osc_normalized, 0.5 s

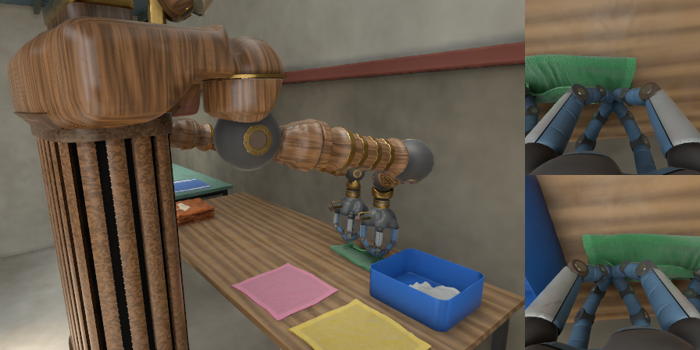R 790 -88 58, -7 2 -100, 83 55 -5, 2, tips 0 -11 175, 10 -1 173, 2 11 174, -11 -2 174. L 829 67 59, -7 2 -100, -54 84 5, 5, tips 0 15 175, 10 1 172, -1 -9 172, -13 -1 175. Base. Camera -314 -770 649, 62 76 -22, 77 -64 -4

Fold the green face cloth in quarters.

[0.028, -0.003, -0.148, 0.000, 0.000, 0.000, 1.00, 0.000, 0.000, 0.000, 0.000, 0.000, 0.000, 0.000, 0.000, 0.000, 0.000, 0.000, 0.000, 0.033, -0.008, -0.150, 0.000, 0.000, 0.000, 1.00, 0.000, 0.000, 0.000, 0.000, 0.000, 0.000, 0.000, 0.000, 0.000, 0.000, 0.000, 0.000, 0.000, 0.000, 0.000]
